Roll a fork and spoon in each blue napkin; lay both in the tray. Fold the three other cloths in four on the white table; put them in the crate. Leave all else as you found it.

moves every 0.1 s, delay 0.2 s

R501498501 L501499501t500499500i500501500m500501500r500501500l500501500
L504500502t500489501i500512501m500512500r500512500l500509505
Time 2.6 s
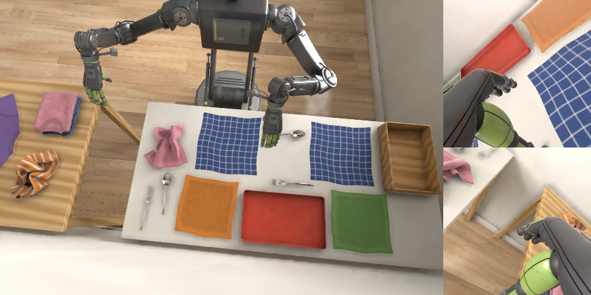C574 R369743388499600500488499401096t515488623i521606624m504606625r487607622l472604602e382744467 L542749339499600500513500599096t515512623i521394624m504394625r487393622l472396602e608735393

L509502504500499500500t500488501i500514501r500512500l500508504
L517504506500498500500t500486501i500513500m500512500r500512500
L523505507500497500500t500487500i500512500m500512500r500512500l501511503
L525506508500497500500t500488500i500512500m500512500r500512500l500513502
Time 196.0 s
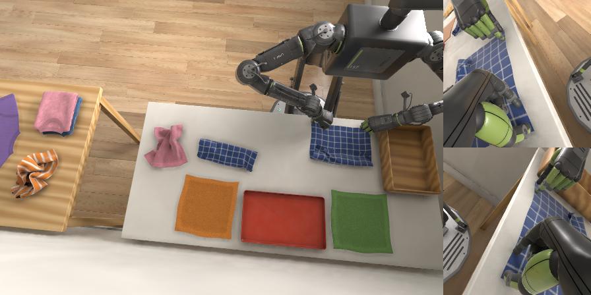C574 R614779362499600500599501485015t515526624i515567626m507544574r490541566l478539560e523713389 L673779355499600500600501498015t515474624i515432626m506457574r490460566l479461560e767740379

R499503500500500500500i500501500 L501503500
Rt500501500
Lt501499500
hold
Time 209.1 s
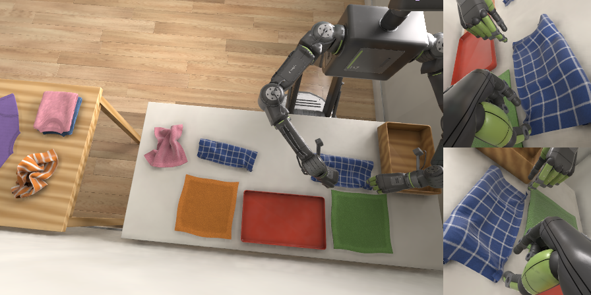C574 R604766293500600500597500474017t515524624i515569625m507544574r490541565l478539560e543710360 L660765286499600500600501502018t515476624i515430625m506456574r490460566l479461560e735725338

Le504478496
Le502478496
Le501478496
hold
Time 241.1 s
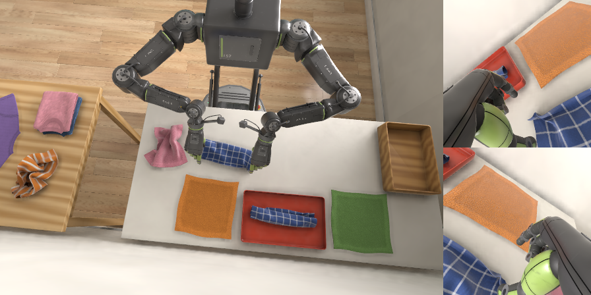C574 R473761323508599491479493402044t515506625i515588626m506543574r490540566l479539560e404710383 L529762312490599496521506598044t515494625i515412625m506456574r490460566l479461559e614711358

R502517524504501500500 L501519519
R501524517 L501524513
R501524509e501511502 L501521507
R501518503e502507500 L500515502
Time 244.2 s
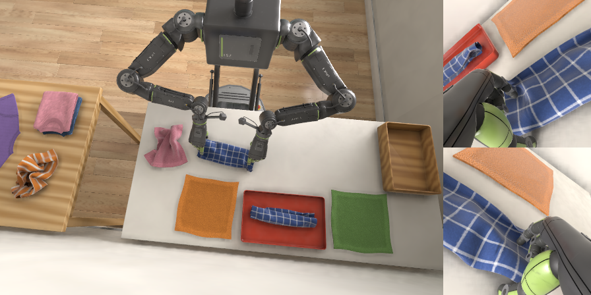C574 R475779335508600497476500403044t515506625i515587625m506543574r490540566l479539560e405719385 L529779322492600502524500597043t515493624i515413626m506456574r490460566l479461559e615720360

Rt500503500 Lt500496500
Rt500503500i500496500 Lt500496500i501498500
Rt500503500i500496500 Lt500496500i500498500
Rt500503500i500496500 L501501501t500496500
Rt500503500i500496500 Lt500496500
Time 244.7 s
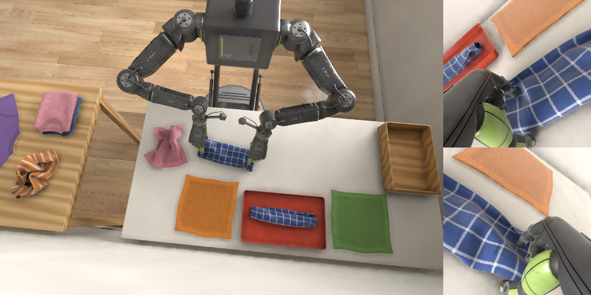C574 R475779335508600497476499403036t515512625i515583626m506543574r490540566l479539560e405719385 L529779322491600502524500597040t515490624i515413626m506456574r490460566l479461559e615720360

Rt500504500i500496500
Ri500495500 Lt500501500
Rt500504500i500495500 Lt500493499i500507500m500500499r500500499
Rt500504500i500495500 Lt501482498i501519499m500500497r500500497l500500498
Rt500504500i500495500 Lt502470493i502531495
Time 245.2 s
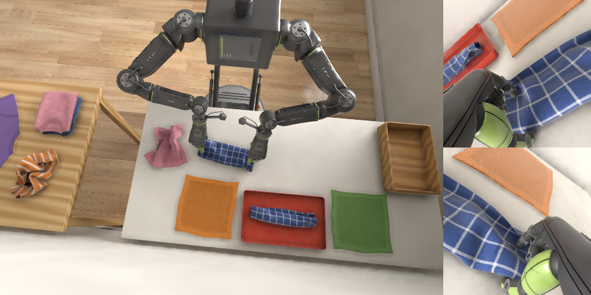C574 R475779335508600497476499403030t515517625i515580626m506543574r490540566l479539560e405719385 L529779322491600502524500597037t515487624i515413626m506456574r490460566l479461559e615720360

Rt500504500i501495500 Lt502469491i503533492m500500497r500500497l501500497
Rt500504500i501494500 L500501502t502474491i503526491m500500497r500500497
R500501503t500504500 L500500501t501483494i502516494m500500497r500500497l501499498
Rt500504500i500494500 L500501501t502483494i503516494m500500497r500500497l500500498
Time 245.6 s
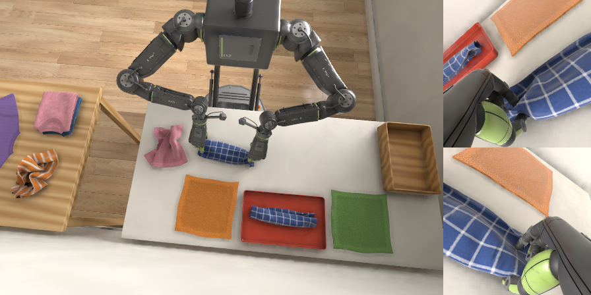C574 R475779335508600497476499403024t515521625i515577626m506543574r490540566l479539560e405719385 L529780322492600503524499597000t517459619i517442621m506456570r490460562l479460556e615720360

Rt500504500i500494500 Lt502482493i503518493m500500497r500500497l500500498
Rt500505500i500494500 Lt502481492i503520492m500500497l500500498
R500502501t500505500i500493500 Lt502481492i504521491m500500497r500499498l500499498
Rt500505500i500493500 Lt502480491i504523490m500500497r500499498l500499498
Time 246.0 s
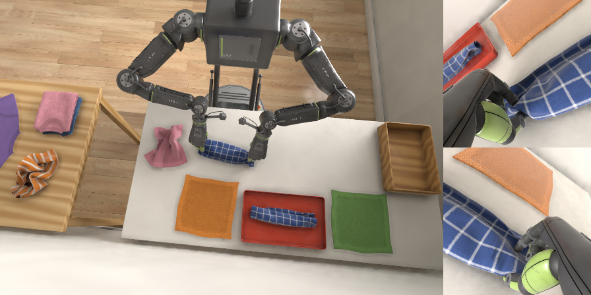C574 R475779335508600497476499403017t515525625i515572626m506543574r490540566l479539560e405719385 L529780322491600502524500597000t516457620i516441623m507456567r490460559l479460554e615720360

Rt500505500i500493500 Lt503479491m500499498
Rt500505499i501492499 Lr499499499l500499499
R500501503t500505499i501491499 Li503525489m500499499
Rt500505500 Lr500499499
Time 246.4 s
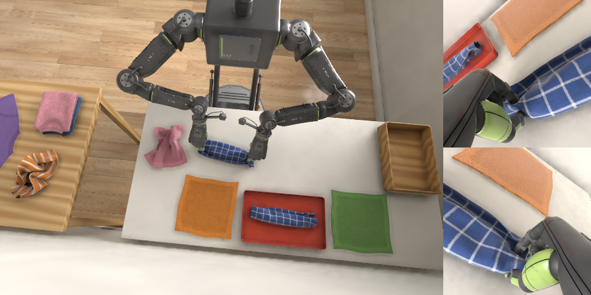C574 R475779335508600497476499403009t515531625i515566626m506543574r490540566l479539560e405719385 L529780322491600502524500597000t517456621i518440624m507455563r490459557l479459552e615720360

R500501502t500503500i500495500 L500501501t502479490i503526488r500498499
Rt500503500i500495500 Lt502478489
Rt499505500i500495500 Li505526488
R500502501t500505500i501494500
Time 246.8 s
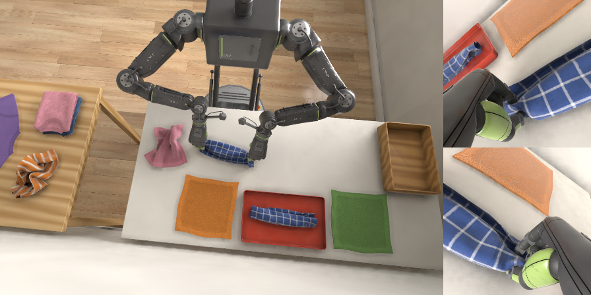C574 R475779335508600497476499403000t515536624i516559626m506543574r490540566l479539560e405719385 L529779322491600502524500597000t516456621i516440624m507455562r490457556l478458551e614720360

Rt500505500i501493500
R501502502t500507500i501493499 L501502501
Rt500508499i500496499
Rt501506499i501495499
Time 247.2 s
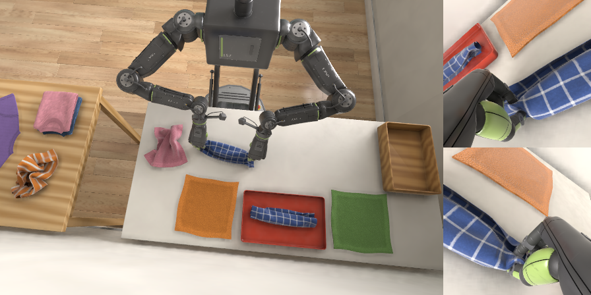C574 R475779335508600497476499403000t515538625i516555627m506543574r490540566l479539560e405719385 L529779322491600502524500597000t516456621i516440624m507455562r490457556l478458551e614720360

R500502502t502516494i503482494m500500498r500501499l500500498
Rt504527487i506470486m500500497r500500497l500500497
Rt505535481i508464480m500500497
Rm500500497r500500497l501500497
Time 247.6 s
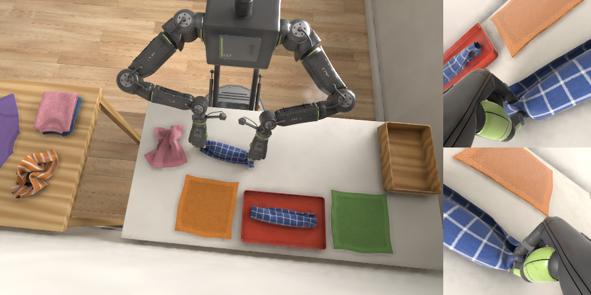C574 R475779335508600497476499403000t515539626i516553626m506543572r490540565l479539558e405719385 L529779322491600502524500597000t516456621i516440624m507455562r490457556l478458551e614720360

Rm500500497r500500497
Rt504535482m500500497r500500497l501501498
Rm500500497r500500497l500500498
Rm500500497r500500497l500500498
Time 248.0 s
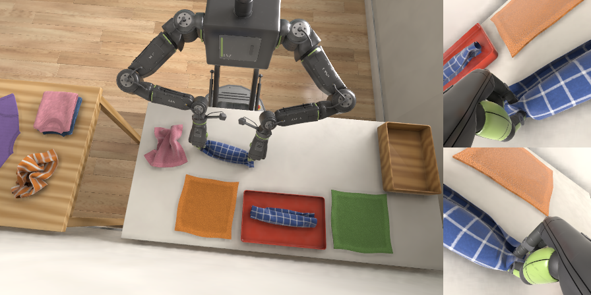C574 R475779335508600497476499403000t515539625i516553626m506543569r491540561l479539555e405719385 L529779322491600502524500597000t516456621i516440624m507455562r490457556l478458551e615720360

Rm500500497l500500498
Rm500500497r499501498l500501498
hold
R500500502m500501498l500501499 L501501502
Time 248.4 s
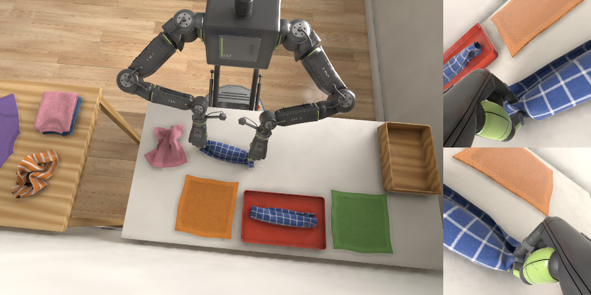C574 R475779335508600497476499403000t515539625i516553626m506544565r491540558l479540553e405719385 L529779322491600502524500597000t516456621i516440624m507455562r490457556l478458551e615720360

R500498501501499500500r500501499l500501499 L501499502
R500495500m500501499 L501496501501500500500
R500491500501499499500r500501499l500501499 L501492501501499500500
R500489500501499499500r500502499 L501489501t503477489
R500489499502499500500 L500488502501499499500
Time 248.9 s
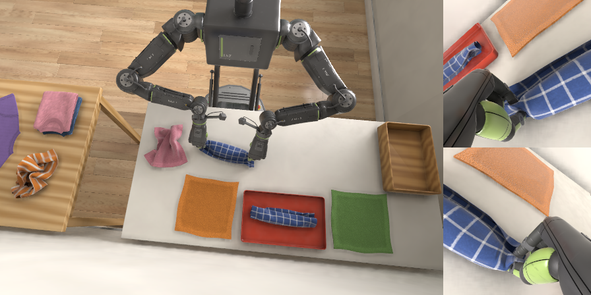C574 R475778335508600498476501403000t515539625i516553626m506545563r490541557l478541551e405719385 L529779322492600503524499597000t516456621i516440624m507455562r490457556l478458551e615720360

R500489498 L500488502
R500489498501498500500 L500488501501499500500i505527487
R500489498 L501489501501498500500t503477488
R499489497500498500500 L500488501500498500500i505528487
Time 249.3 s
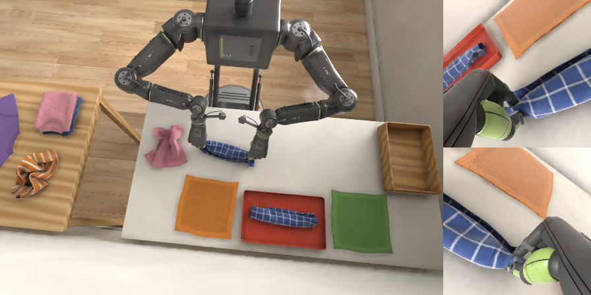C574 R475773334509600501478503402000t515539625i516553626m506545563r490543556l478542551e404716385 L529774323492600505523497597000t516456622i516440624m507455562r490457556l478458551e615717359

R499489497500498500500 L500488502500498500500
R499490498501498500500 L500488502501498500500
R500491498501498499500 L500490502501498500500t503476488
R500492498 L500492501
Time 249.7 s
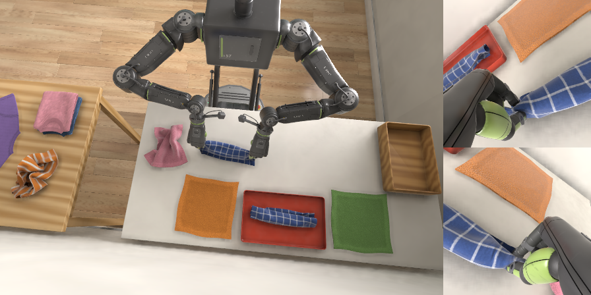C574 R474770333509600502481503402000t515539625i516553626m506545563r490543556l478542551e403714385 L529770323492600505520497598000t516456622i516440625m507455562r490457556l478458551e615716359

R500495499500499500500 L500494501500499500500
hold
R500499501 L500499501i505528486
hold
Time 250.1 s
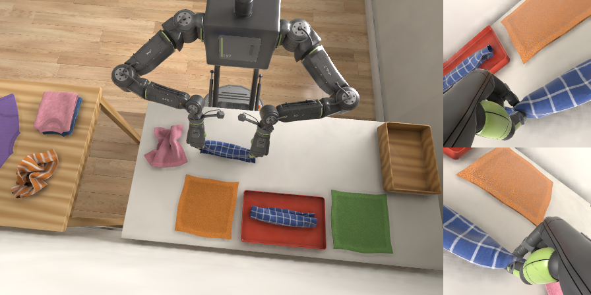C574 R474767332510599503483504402000t515539625i516553626m506545563r490543556l478542551e403712385 L529767323492600506518496598000t516456622i516440625m507455562r490457556l478458551e614715358

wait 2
R500495499 L500496500500499500500
R500491497501499500500 L500492500
R500487494 L500487499501498500500
R500485493501498500500e501489497 L501484498502498499500
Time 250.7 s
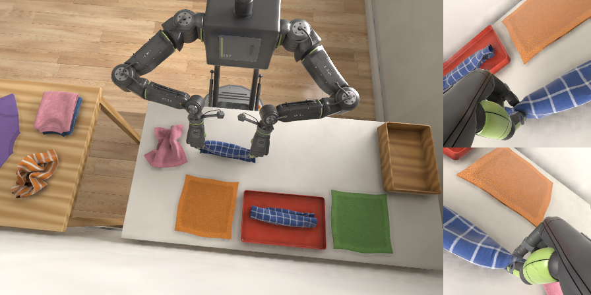C574 R474765331509599504484505401000t515539625i516553626m506545563r490543556l478542551e403711385 L529766323492600506517496598000t516456622i516440625m507455562r490457556l478458551e614714358

R499483492501498500500 L500483496502498499500
R499484491501498500500 L500483495501498500500e496488496
R499484489501499500500 L499484495501498500500
R499485489502499500500 L499485493501499500500
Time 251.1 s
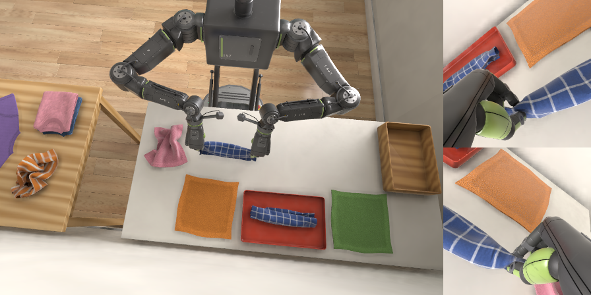C574 R474760328509599505486507401000t515539625i516553626m506545563r490543556l478542551e403708384 L529760321493599508514493599000t516456622i516440625m507455562r490457556l478458551e613712357

R499485489 L499486492502499500500
R499486488501499499500 L500487492
R499489491501499499500 L500488493501499500500
R500492494501500500500 L500491495
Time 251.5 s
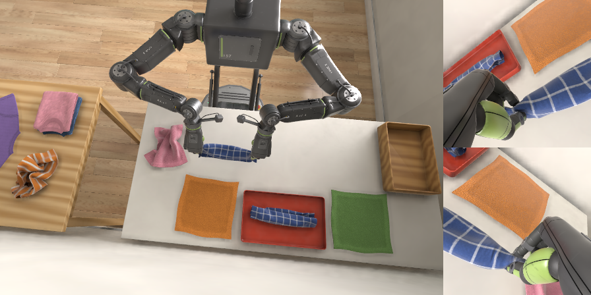C574 R473753322510599508488509401000t515539625i516553626m506545563r490543556l478542551e405704382 L529754318492599510512490599000t516456622i516440625m507455562r490457556l478458551e611707355

R500495497
L500498500
hold
hold
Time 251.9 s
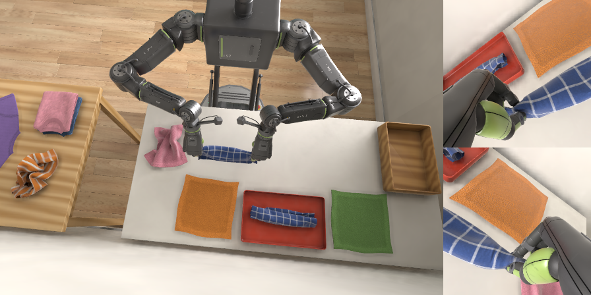C574 R473751321510599509488510401000t515539625i516553626m506545563r490543556l478542551e405704381 L529751316492599511512490599000t516456622i516440625m507455562r490457556l478458551e611706355

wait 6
B500501500
hold
R501498501 B501502500
hold
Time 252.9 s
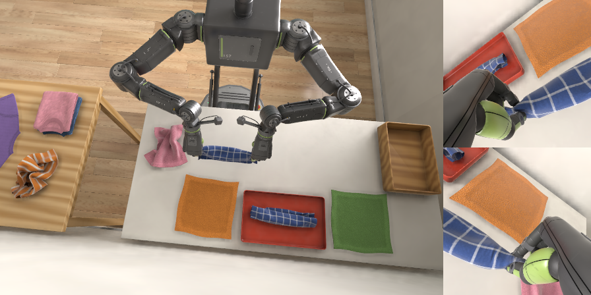C574 R473751321510599509488510401000t515539625i516553626m506545563r490543556l478542551e406704381 L529751316492599511512490599000t516456622i516440625m507455562r490457556l478458551e611706355

B502503500
R500499501 B502503500
B502503500
B501503500
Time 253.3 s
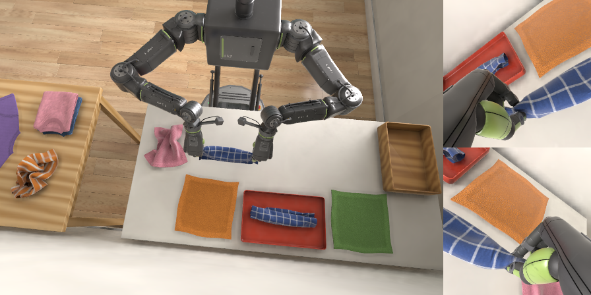C574 R474751320510599509488510401000t515539625i516553626m506545563r490543556l478542551e406703380 L530751315493599511512490599000t516456622i516440625m507455562r490457556l478458551e611706354

B502504500
B502504500
B502504500
B502504500
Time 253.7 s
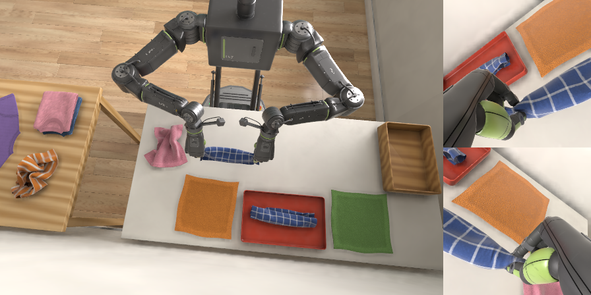C574 R475751319510599509488510401000t515539625i516553626m506545563r490543556l478542551e408703379 L531751315492599511512490599000t516456622i516440625m507455562r490457556l478458551e613706353

B502504500
B502505500
B502505500
B503505500
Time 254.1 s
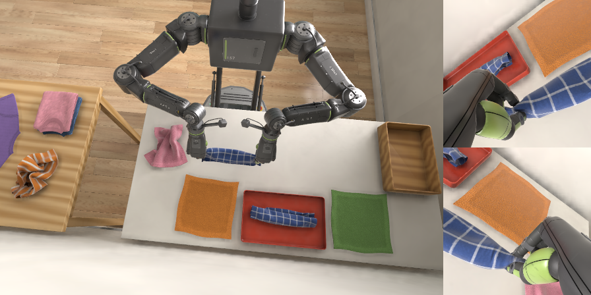C574 R477751318510599509488510401000t515539625i516553626m506545563r490543556l478542551e409703378 L533752313492599511512490599000t516456622i516440625m507455562r490457556l478458551e614706352

B503505500
B502505500
B502505500
L500498502 B502505500
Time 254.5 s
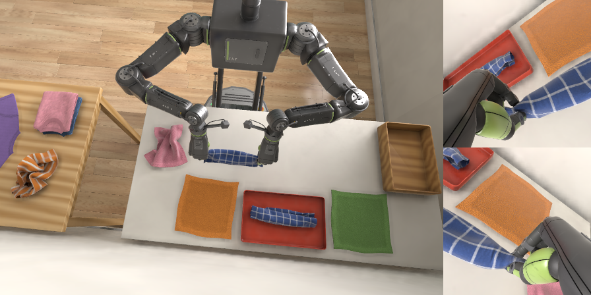C574 R479751316510599509488510401000t515539625i516553626m506545563r490543556l478542551e411703377 L535752312492599511512490599000t516456622i516440625m507455562r490457556l478458551e616706351

B503505500
B503504500
B502504500
B502504500
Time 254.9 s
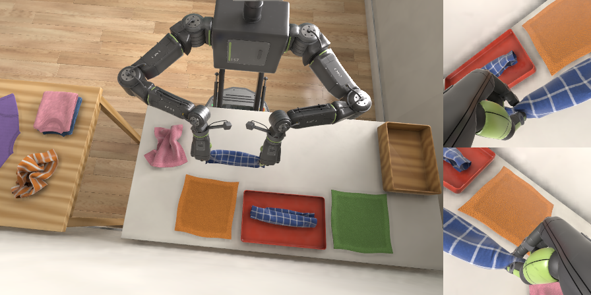C574 R481751315510599509488510401000t515539625i516553626m506545563r490543556l478542551e414703375 L537751311492599511512490599000t516456622i516440625m507455562r490457556l478458551e619706349

B502504500
B502504500
B502504500
B502503500
